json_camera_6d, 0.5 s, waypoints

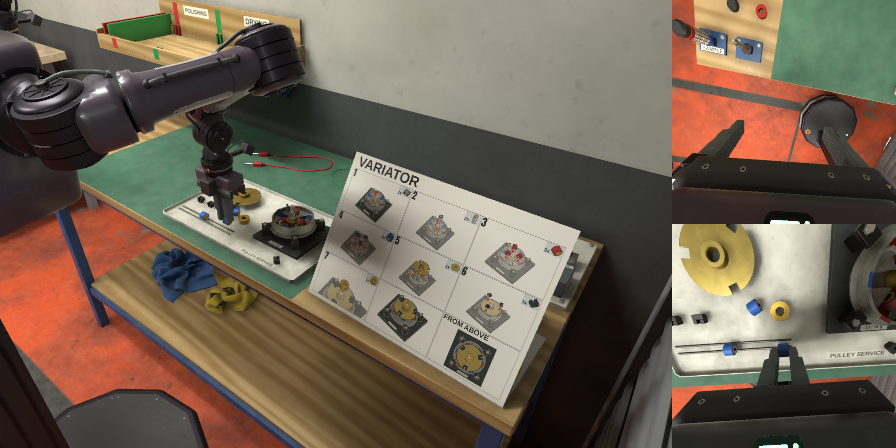R -262 -19 1122, 0 83 55, 81 33 -49, 14. L -795 -352 1203, 0 83 55, 86 29 -43, 110. Base. Camera 661, 0 -83 -56
{"right": {"position": [-0.262, -0.019, 1.122], "rotation": [0.590, -0.446, 0.673, 0.807, 0.326, -0.492], "gripper": 0.014}, "left": {"position": [-0.795, -0.352, 1.203], "rotation": [0.516, -0.473, 0.715, 0.857, 0.288, -0.428], "gripper": 0.110}, "base": [0.000, 0.000, 0.000]}

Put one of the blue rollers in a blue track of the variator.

{"right": {"position": [-0.142, -0.055, 1.057], "rotation": [0.218, -0.542, 0.812, 0.976, 0.122, -0.181], "gripper": 0.000}, "left": {"position": [-0.795, -0.352, 1.202], "rotation": [0.516, -0.473, 0.714, 0.857, 0.289, -0.427], "gripper": 0.110}, "base": [0.000, 0.000, 0.000]}
